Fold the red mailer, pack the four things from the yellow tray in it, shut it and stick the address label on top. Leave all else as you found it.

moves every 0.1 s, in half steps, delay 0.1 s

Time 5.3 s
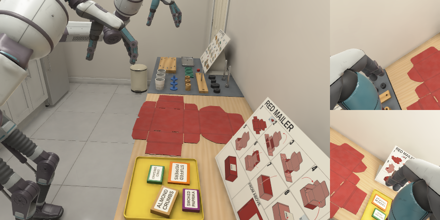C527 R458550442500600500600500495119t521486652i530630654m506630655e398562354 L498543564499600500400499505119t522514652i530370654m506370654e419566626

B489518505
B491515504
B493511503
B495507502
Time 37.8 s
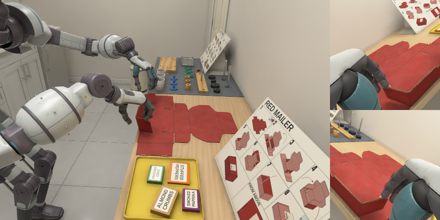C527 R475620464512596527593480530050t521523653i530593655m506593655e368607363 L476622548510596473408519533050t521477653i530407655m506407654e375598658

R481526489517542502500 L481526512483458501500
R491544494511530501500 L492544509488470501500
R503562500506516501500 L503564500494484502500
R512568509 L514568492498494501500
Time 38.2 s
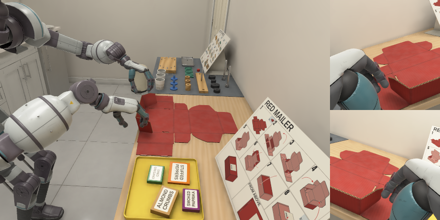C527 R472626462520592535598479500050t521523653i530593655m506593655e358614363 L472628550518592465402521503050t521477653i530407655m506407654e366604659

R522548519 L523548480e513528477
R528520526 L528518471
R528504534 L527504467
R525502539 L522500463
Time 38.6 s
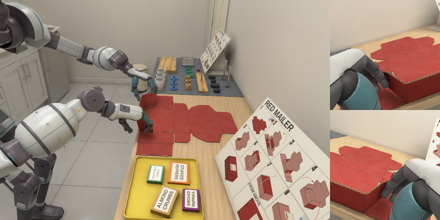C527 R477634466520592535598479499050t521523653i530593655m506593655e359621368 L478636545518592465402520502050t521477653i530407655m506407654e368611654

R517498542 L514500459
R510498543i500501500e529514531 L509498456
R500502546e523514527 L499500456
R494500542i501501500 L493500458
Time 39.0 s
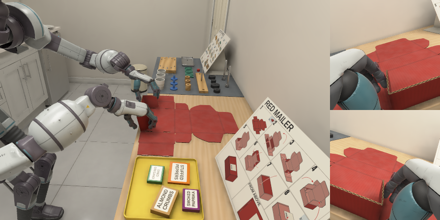C527 R480635476519592534598480499050t521523653i529593655m506593655e366625376 L480637536518592465402520502050t521477653i530407655m506407654e375616647

R493500528 L494500472
hold
hold
hold
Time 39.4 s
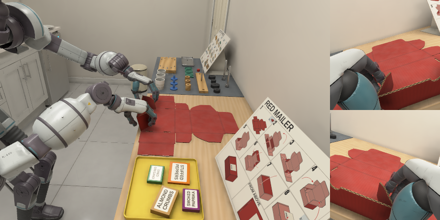C527 R479634480520592534598479499051t521523653i530593655m506593655e368627379 L479637532518592465402520502050t521477653i530407655m506407654e377619643

Ri500500499
Rt500502500m500498500 L499500498t500498500m500501500
R499500506t500505500m500495500 L500500493t500495500m500505500
R501498512t500505500i500501501m500495500 L499498488t500495500
R501496514t500505500m500495500 L500498487t500495500m500505500
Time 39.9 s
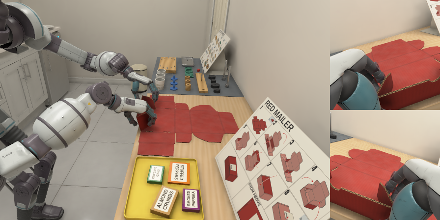C527 R479635481520592534598479499046t521525653i530594654m506590655e368627379 L479637531518592465402520502046t522475653i530407655m506410654e377619642

R501498514t500504500m500495500 L500498487t500496500m500505500
R499498516t500504500m500495500 L499498486t500496500
R501498514t500504500m500495500 L499496486t500496500m500505500
R500496513t500504500m500495500 L499496486t500496500m500505500
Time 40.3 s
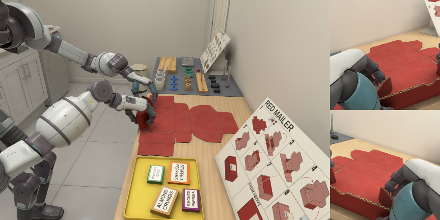C527 R479634484520592534598479499039t521530653i530595655m506584655e370628382 L479636528518592465402520502039t522470653i530407655m506415654e379620640

R500496513t500499500m500495500 L499498486t500496500
R497498510m500495500 L498500491t500496500m500505500
R496500505m500495500 L496500495t500496500m500505500
R495500504m500495500 L496500498t500501500
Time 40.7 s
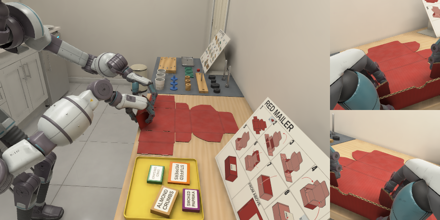C527 R479634486520592534598479499036t521530653i530595655m506578655e372629384 L479636526518592465402520502032t522466654i530407655m506421654e380622638

R495500504m500495500 L496500498t500497499i500502500m500500499
R494500502t500501500i500498500m500499500 L496500498t501492498i500506499m500501499
R494500502t501507499i500494499m500499499 L495500496t501485496i500509498m500502498
Rt501512497i500491498m500497498 L495500496t502485496i500509498m500504498
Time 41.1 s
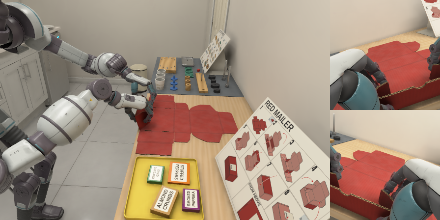C527 R478633487520592534598479499034t521530653i530594655m506574655e371629384 L478636525518592465402520502028t521464653i530410654m506422654e380622638

R497500502t501517496i500489498m500495498 L496498498i500506499m500505498
R497500502t500507498i500496499m500497498 Lt501495499i500503500m500506499
Rt500501500m500497499 Li500502500m501506499
Rt500499501i500500501m500496499 L500500500t500503502i500499501m500503500
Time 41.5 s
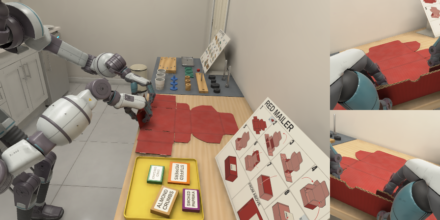C527 R477633487520592534598479499017t522542651i530584653m506572653e371630384 L477636525518592465402520502011t522453650i530418653m506426653e380622638

Lt500504502i500498501
Rt500502500i500498500 Lt500502501m500501500
Rt501505499i500497499m500496499 Lt500499500i500501500m500502500
Lt500497499i500501500
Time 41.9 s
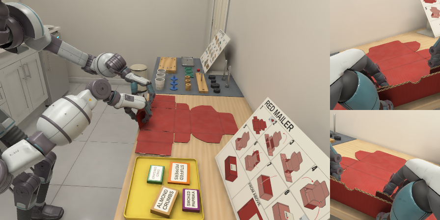C527 R477633487520592534598479499017t521539652i530584654m506570653e371630384 L477636525518592465402520502015t522457652i530416654m506427653e380622638

hold
Rt500502500i500501501m500498500 Lt500497499
hold
Rt500502500i500500501m500498500 Lt500498500
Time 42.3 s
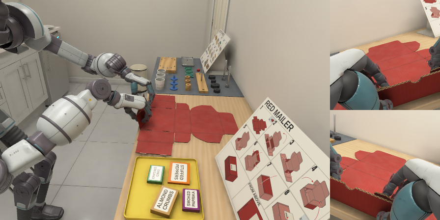C527 R477633487520592534598479499015t522541652i530583654m506568654e371630384 L477636525518592465402520502013t522455652i530417654m506428654e380622638

Rt500503500m500497500
R493500498t500504499i500498499m500496499 L492500499
R478500494i500498499 L475500494i500501500m500502500e495498506
R464500492t501504499 L463500491
R460500490i500499500 L460498490t500498500
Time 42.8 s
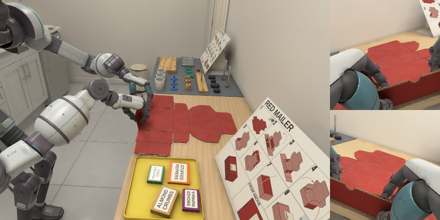C527 R474634486520592534598479499012t521542652i530581653m506567654e370630383 L474636524518592465402520502012t522454652i530418654m506428654e379622638

R461500489m500497499e475492477 L460500490500498500500i500501500m500503499
R461500489 L460502490t500497499
R463500491 L463502491i500501500
R463502491500498500500 L463502491500500500500t500497499i500501500
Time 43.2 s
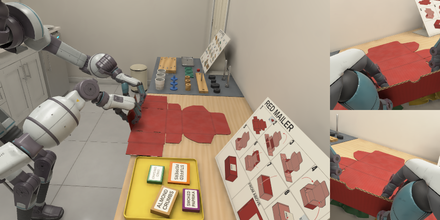C527 R465633484520592534598479499011t522543652i530580653m505566654e364629378 L465635522519592465402521501010t522454652i530419654m505428654e376624639

R468504494499498496500m501497499 L468504494501500494500
R478506497499500486500 L478508497500500487500
R484510499500500480500t500503500 L487512500498500481500m501503499
R488512501499500478500t500504499i500499500 L490514500499500478500t500497499i500501500e462516509
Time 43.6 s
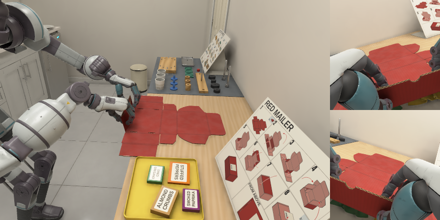C527 R460635483527590534596472500010t522543652i530580653m506566654e357630375 L459637521525590465404527501010t522454652i530419654m505428654e372626640

R487514503499500478500t500505499i500498500m500496498 L490514500500500477500t500495499i500502500m500504499e460516508
R487514503500500477500t500506499i500497500 L490516500499500476500t500494498i500503499m500505498e456520506
R491512502501500482500t500508498i500496499m500495497 L493514500498498481500t500492498i500503499
Rt500509497i500496499m500494497 Lt501491497i500503499m501506498
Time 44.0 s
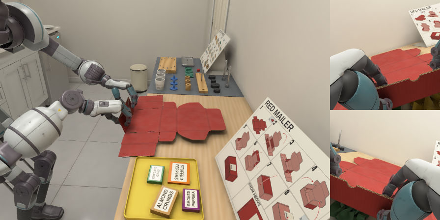C527 R458637483541585533590457500008t522544652i530578653m506566654e347633374 L458639521540585465410543501007t522453652i530422653m506429654e363630642

R501502502500500497500t501510497i500497499m501493497 L502502499499500498500t501490497i500503499m500507497
Rt501509497
R500502500t501510497i500497499m501491496 Li500503499m500509496
Lt501493498m501507498
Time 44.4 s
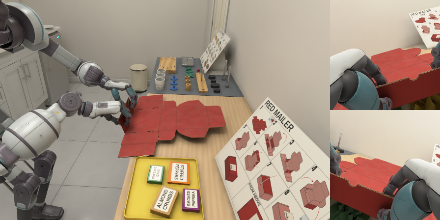C527 R458637483543584533589455500005t522546652i530575652m506567654e344635374 L458639521542584464411545501005t522451651i530423653m505428654e361631642

Rm500490496 L501500504500500497500t500497499i500501500m501503499
L503500510t500501500i500499500m500499500
L505500514499502496500
L507500515499502496500t499501500i500498500m500499500
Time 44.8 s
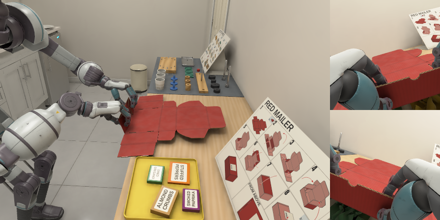C527 R457637483543584534589454500004t522546652i530574652m506566655e344635374 L458639522543583464411546501007t522453652i530423653m506427655e360631643

L505498514499502496500m500499500
L507498512501502494500t500502500i500497500m500497500
L507498512t499510500i500492501m500492500
L505498514500502497500t499517500i500485501m500487500
